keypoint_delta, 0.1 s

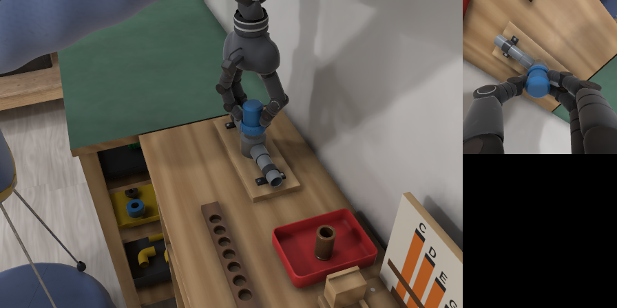R 23 571 782, 0 100 0, -80 0 60, 31, tips 0 -32 177, 15 22 177, -15 21 177. Camera 1466, -2 66 75, 100 3 0

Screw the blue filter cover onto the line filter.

R499502502476501498522501500t500529490i500487495m500486495
